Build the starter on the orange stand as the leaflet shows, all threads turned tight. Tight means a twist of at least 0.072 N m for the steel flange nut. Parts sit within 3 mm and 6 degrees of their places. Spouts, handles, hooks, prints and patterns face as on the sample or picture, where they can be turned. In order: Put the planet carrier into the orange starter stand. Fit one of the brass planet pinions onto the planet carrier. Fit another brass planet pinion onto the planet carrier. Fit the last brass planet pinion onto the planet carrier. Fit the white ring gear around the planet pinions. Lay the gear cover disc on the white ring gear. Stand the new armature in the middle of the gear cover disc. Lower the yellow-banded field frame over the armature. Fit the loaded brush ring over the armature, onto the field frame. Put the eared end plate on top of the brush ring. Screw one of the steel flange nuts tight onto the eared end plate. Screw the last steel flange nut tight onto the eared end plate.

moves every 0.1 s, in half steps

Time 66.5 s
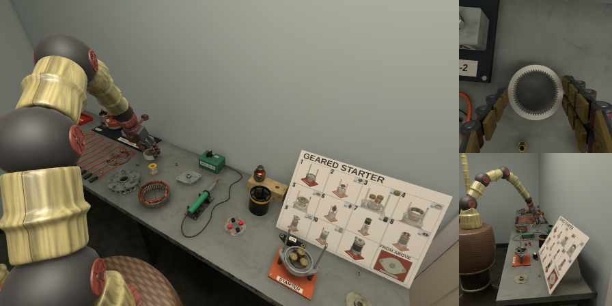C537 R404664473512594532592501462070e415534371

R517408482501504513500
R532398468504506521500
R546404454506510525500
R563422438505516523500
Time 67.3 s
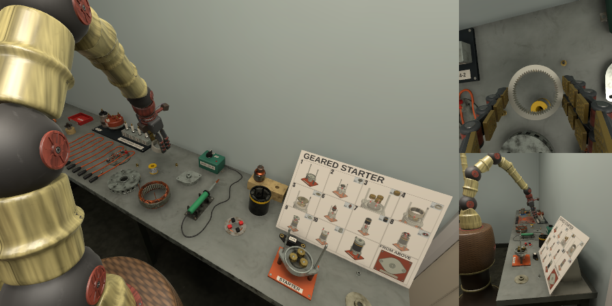C537 R427639451498593536579524443070e432508347

R586476419498528504500
R587476418498528504500
R587474418497528502500
R587474418497528502500
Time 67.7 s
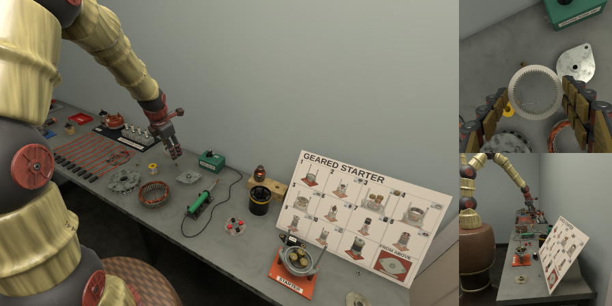C537 R445634435502593536566526429070e438500334

R586476419497528502500
R586476419497528502500
R587476418497528502500
R587476418497528502500
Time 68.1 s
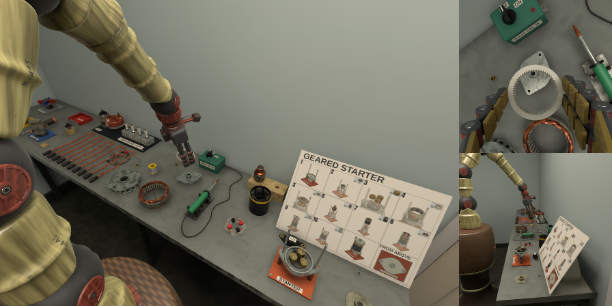C537 R462630420506594534550526418070e442495321

R587476418497528502500
R586476419496528500500
R587476418496528500500
R587476418496528500500
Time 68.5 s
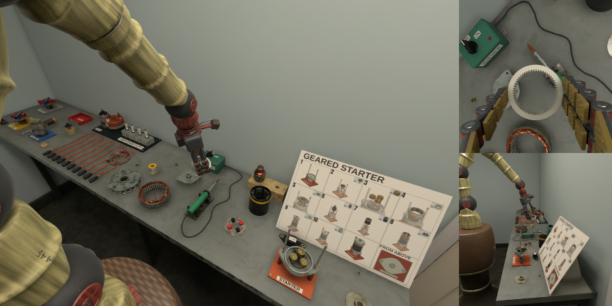C537 R479626404510595530533526409070e444492309

R587476418497528499500
R587476418497530499500
R587476418497530499500
R587476418497528499500
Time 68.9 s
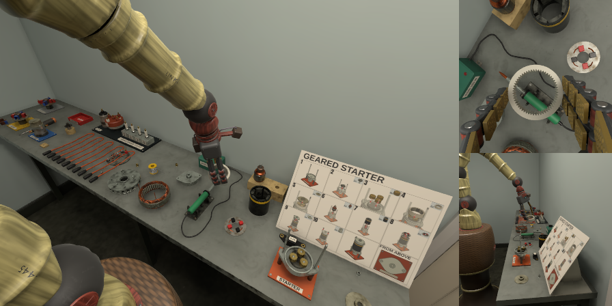C537 R494622390514595528517525405070e444490300

R589474419497528499500
R587476418497528499500
R587476418497530499500
R589476417499530498500
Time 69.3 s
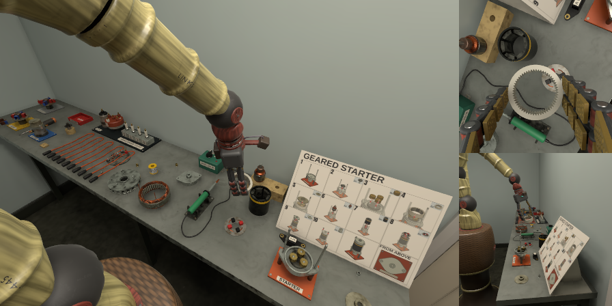C537 R514617372519595523495525403070e444489294

R589476417498530497500
R587476418498528497500
R586476419496528498500
R583476423491528497500
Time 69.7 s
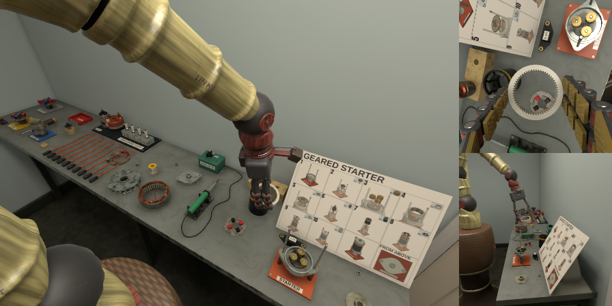C537 R531613356524595519477524406070e444489292

R578478426483528496500
R573480432476528496500
R569480434472526494500
R568488435471526492500
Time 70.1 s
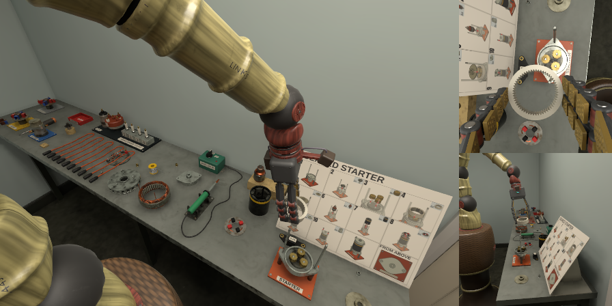C537 R545610343528596499461511409070e450489294

R564500437472524494500
R548540453480518494500
R529582472486512497500
R510610486
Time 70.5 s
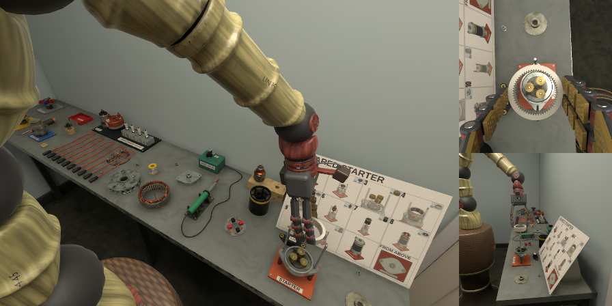C537 R554617335528595485451501413070e461492300

R502612496
R497602499
R494588499
R497566499
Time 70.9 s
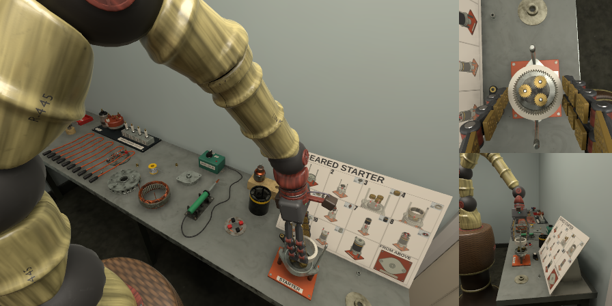C537 R554641334529594484450500413070e472499307

R497546499
R498522501
hold
hold
hold
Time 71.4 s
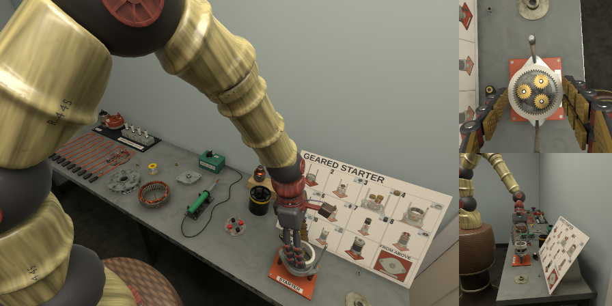C537 R554645334529594484450500413070e475502309

hold
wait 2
R496496500
hold
hold
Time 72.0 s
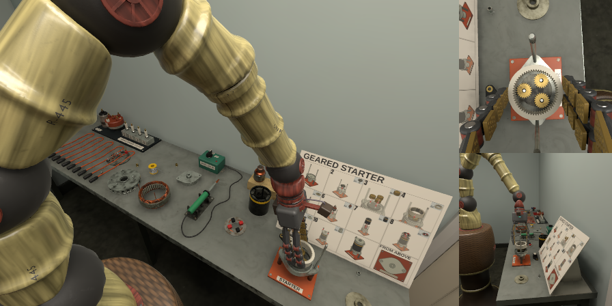C537 R554645335529594484450500413070e475501309

hold
R497498499
R499500498
R499504498
R499506498
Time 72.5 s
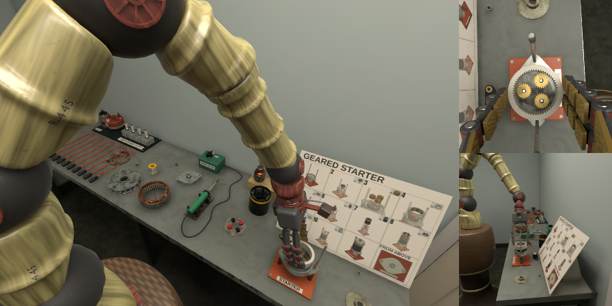C537 R554646334529594484450500413070e476502309

R499508498
R497508499
R497506499
R497506499
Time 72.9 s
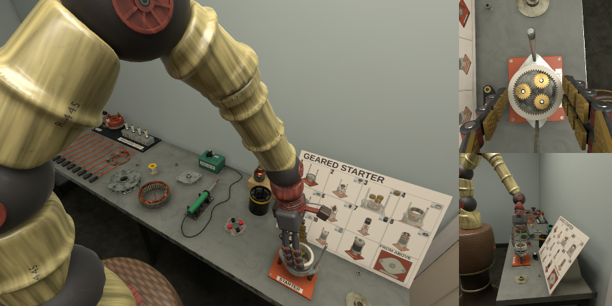C537 R554648334529594484450500413070e477503310

R497506499
R496508498
R498508497
R499508498
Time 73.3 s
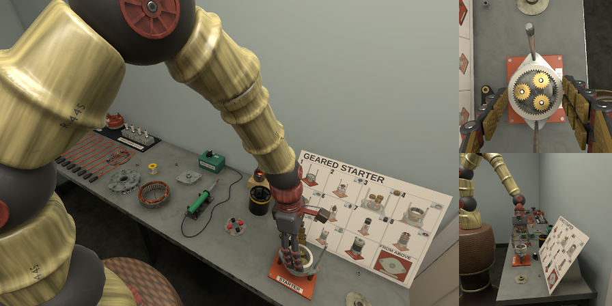C537 R554651334529594484450500413070e478504311

R497506499
R497506499
R497506499
hold
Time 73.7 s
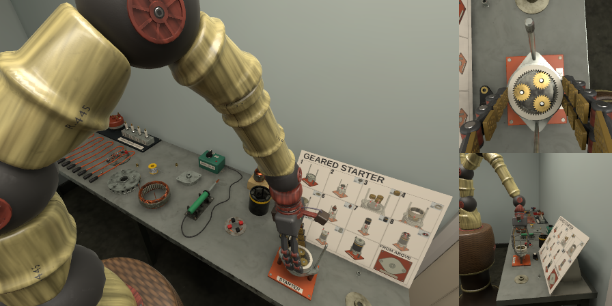C537 R554652334529594483450500413070e479505311

hold
R497496499
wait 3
R499498498500500500510
hold
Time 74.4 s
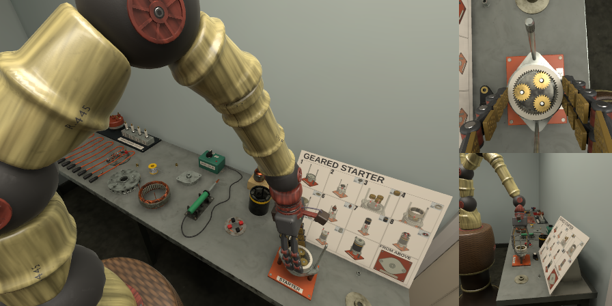C537 R554652334529594483450500413070e479505311

hold
hold
hold
R497496499
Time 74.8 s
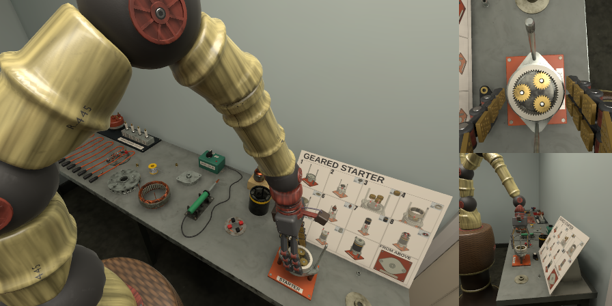C537 R554652334529594483450500413080e479505311

R497494499
R497484499
R499470498502500499497
R507446493507500500500
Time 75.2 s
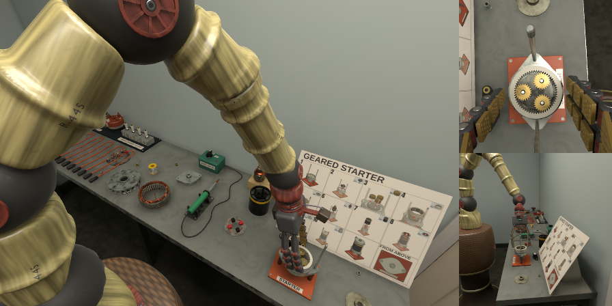C537 R554649334529594484450501413080e478504311

R521426484511498502488
R548438471519498504500
R575468457527496504480
R594498447527496502500
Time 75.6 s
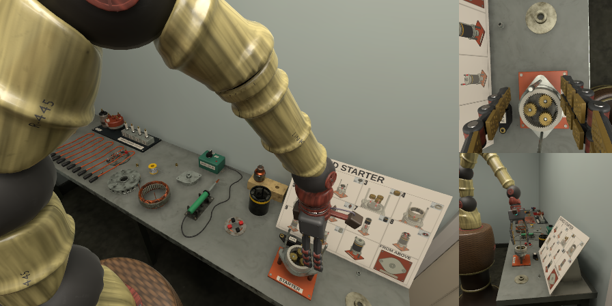C537 R565639328527596499452513413062e477498303

R601510442519498497485
R594518442509500499500
R589522443499500506488
R581532448493500519500
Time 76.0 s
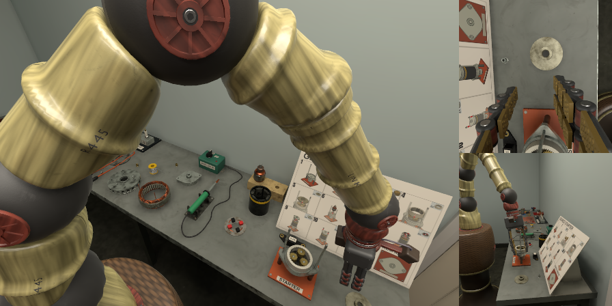C537 R585643317524597505452516414045e491504298

R571548455492500529494
R552568467493500530500
R534576476494500528500
R514566489496500519500
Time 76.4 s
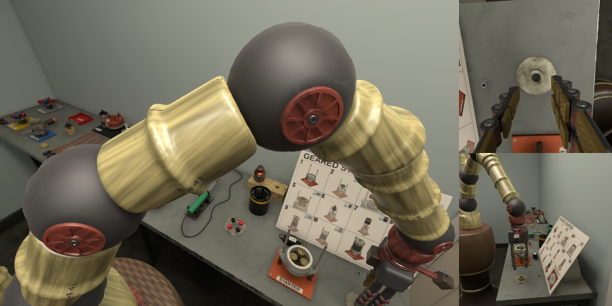C537 R596658311502600500450501413042e512519297

R503546493498500508500
R496524498
hold
R496498500500500500500
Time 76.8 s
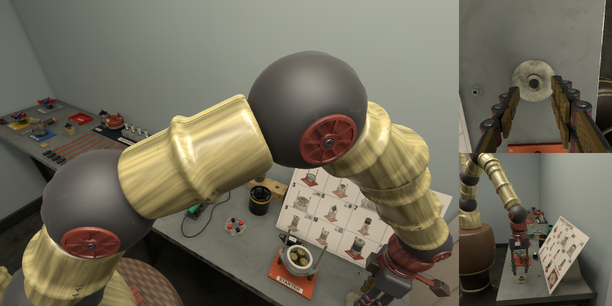C537 R596663310500600500450500413042e517524298

hold
hold
R500516500
R503534501
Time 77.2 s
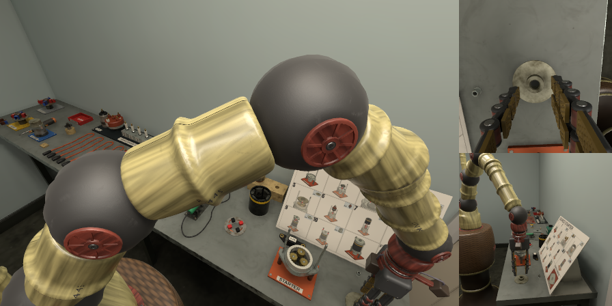C537 R596663310500600500450500413042e518525298

R500544500
R502536499
R497520499
hold
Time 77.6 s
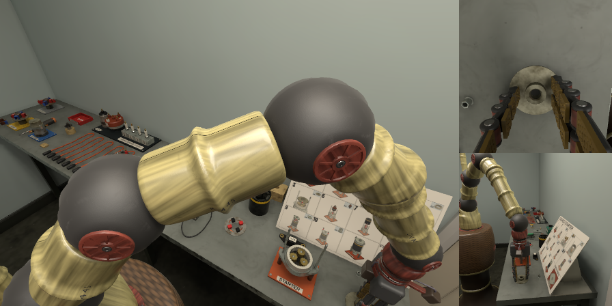C537 R597672310500600500450500413042e521530298

hold
R497496499502500499474
hold
hold
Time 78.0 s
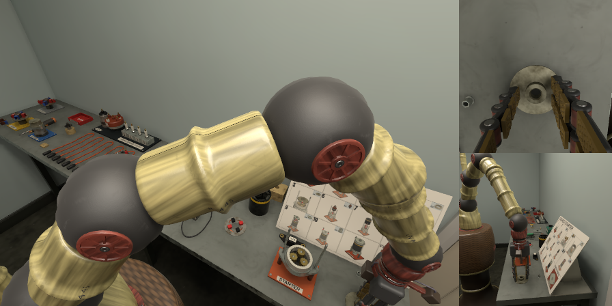C537 R597672310500600501450501413042e521530298

hold
hold
hold
hold
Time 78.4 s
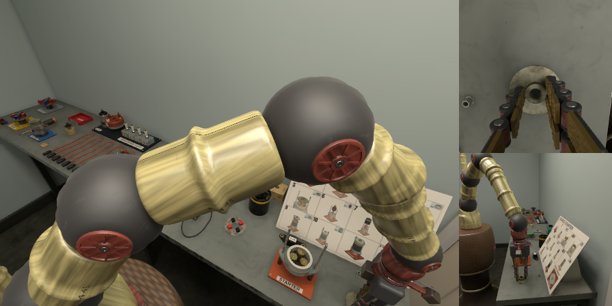C537 R597672310500600501450501413027e521530298

hold
hold
hold
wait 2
R497478499
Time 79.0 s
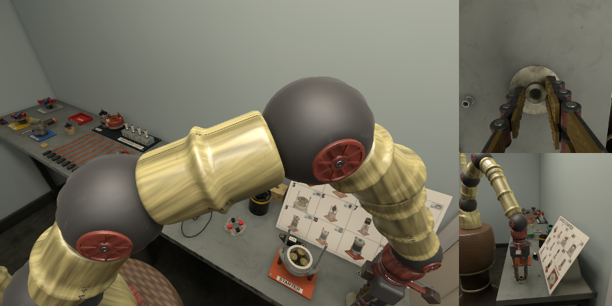C537 R597672310500600501450501413026e521530298

R497456499
R500420500
R497396499
R496378500500500496500
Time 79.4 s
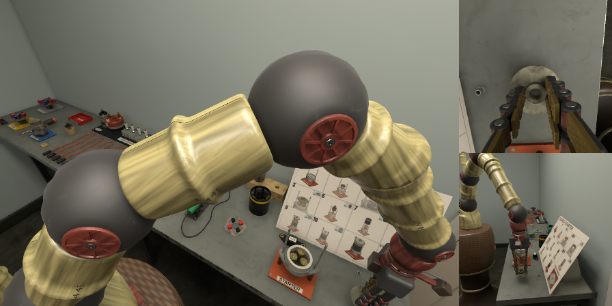C537 R597659311501600501450501413026e516523297

R492376503501500490500
R485378510505500478500
R473384517507500467500
R452392526508500464500
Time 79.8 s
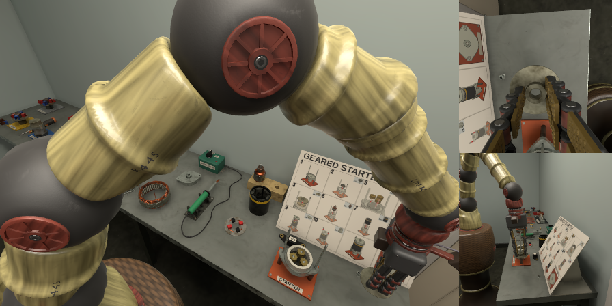C537 R594635312515599504451511414026e498507295

R436402537508500471500
R419422547507500488500
R409442551503500505500
R402464555498498523500
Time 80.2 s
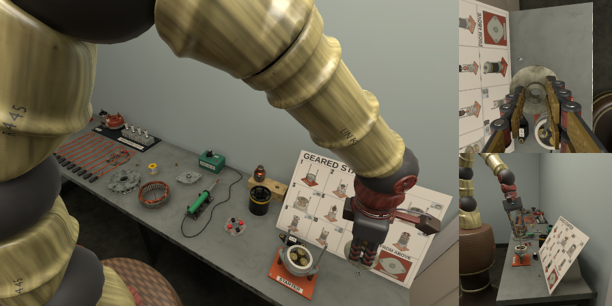C537 R581620320528596507453520414026e476495295

R398478556494498535500
R400502555490500537500
R407528548491500534500
R437570531493500523500
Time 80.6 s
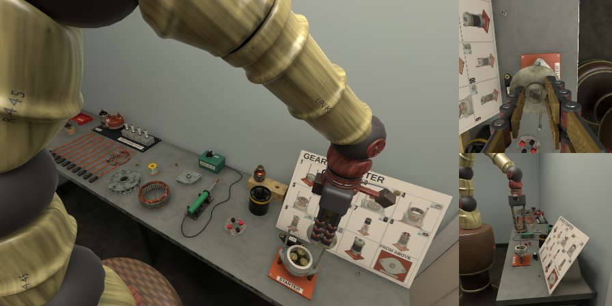C537 R561618331508600502450506413026e473494299

R468598513
R488614500
R496600498
R496574498
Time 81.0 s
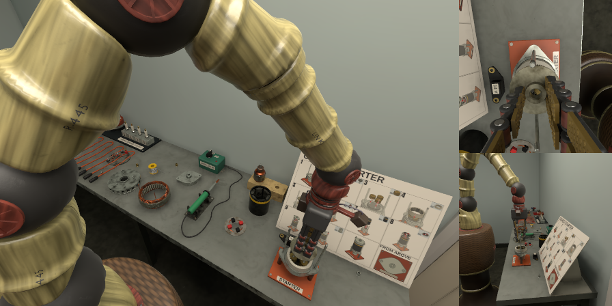C537 R556640333500600500450500413026e483501304

R497548499
R498522501
R497506499500500500500
hold
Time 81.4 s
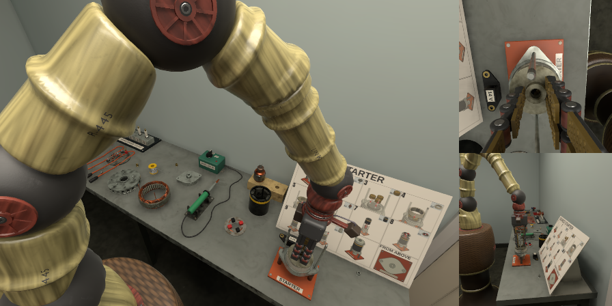C537 R556648334500600500450501413026e487504306

hold
hold
R497498499
R498500501
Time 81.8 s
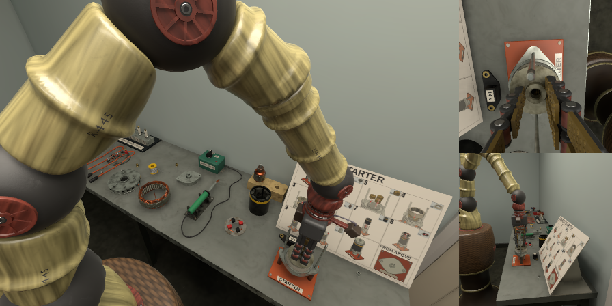C537 R556648333500600500450501413026e487504306

R497504502
R497506499499500498500
R497504499
R497500499
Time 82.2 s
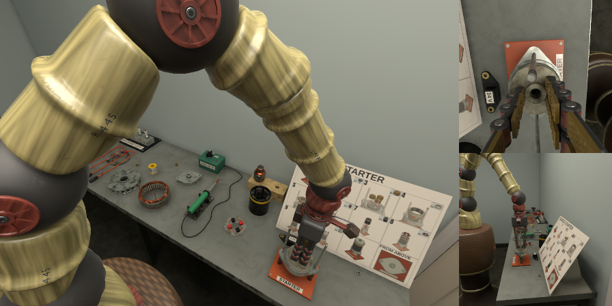C537 R556649334501600500450500413026e488504306

hold
hold
R497500499500500500510
hold
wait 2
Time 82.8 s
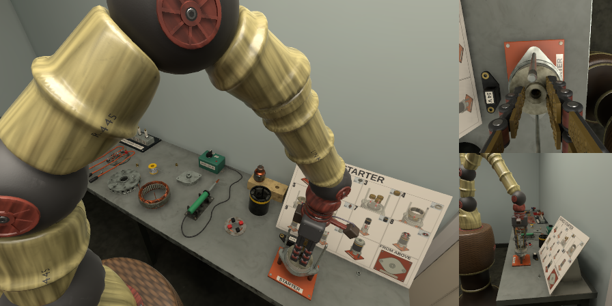C537 R556649334501600500450500413032e488504306

hold
hold
R496490498
R496472498
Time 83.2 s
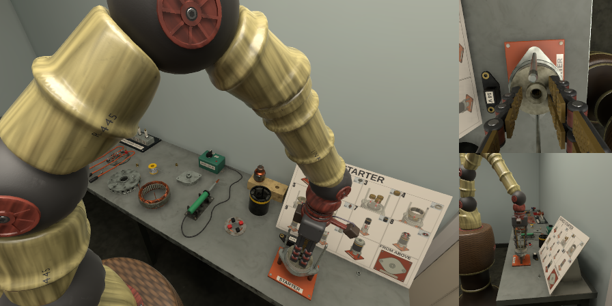C537 R556649334501600500450500413036e488504306

R497444499
R497414499
R498394501
R498384504501498497500
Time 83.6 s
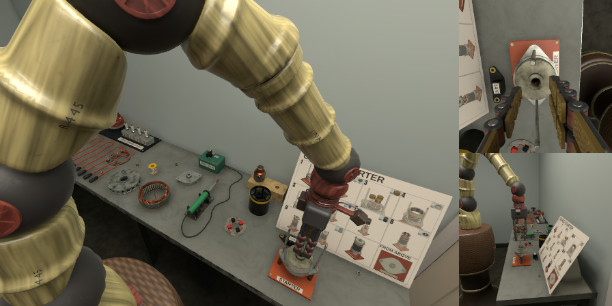C537 R556634334501600500450501413037e480498303

R494398520503494493500
R490424547508486483500
R485454569511480476500
R482478580513476472500
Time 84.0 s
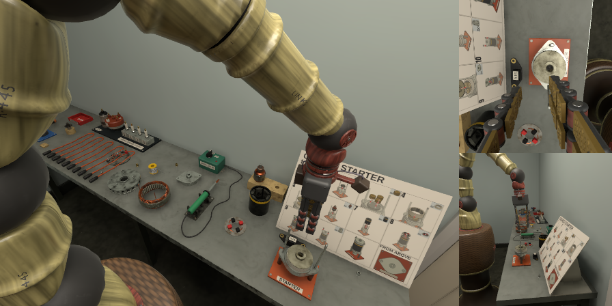C537 R554618342511599505458510410037e467493300

R479492585514476474500
R479498589514474477500
R477498598511472481503
R475500606507468486500
